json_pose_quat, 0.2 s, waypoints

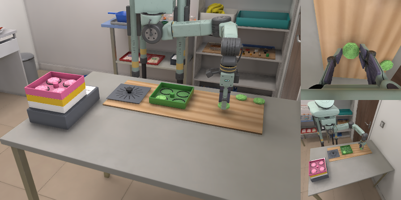R 647 369 59, 0 1 -100, -100 8 0, 49. Base. Camera 1719 247 656, -86 -16 -49, -17 99 -2
{"arm": {"position": [0.647, 0.369, 0.059], "rotation": [0.002, -0.677, 0.736, 0.003], "gripper": 0.049}, "base": [0.000, 0.000, 0.000]}

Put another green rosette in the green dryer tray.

{"arm": {"position": [0.635, 0.316, 0.069], "rotation": [0.002, -0.732, 0.681, 0.003], "gripper": 0.047}}
